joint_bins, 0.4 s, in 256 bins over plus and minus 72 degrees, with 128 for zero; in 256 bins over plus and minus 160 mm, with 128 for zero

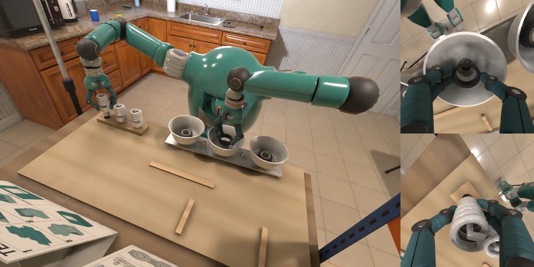R joints 114 131 -90 124 106 -88 -124, 298 -481 970, 0 1 -100, -76 65 1, 33, tips 0 -25 145, 12 25 146, -12 25 146. L joints 128 55 -79 129 -69 83 158, 323 61 986, 0 2 -100, 53 85 2, 45, tips 0 31 145, 12 -31 146, -12 -32 147. Torso joints 418. Base. Camera 878 64 1462, -74 -14 -65, -26 96 9

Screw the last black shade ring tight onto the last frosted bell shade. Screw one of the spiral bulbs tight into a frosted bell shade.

128 128 128 128 128 128 128 37 128 128 128 128 128 128 128 128 128 125 127 126 130 123 126 130 62 128 128 128 128 128 128 128 128 128 128 128 128 128
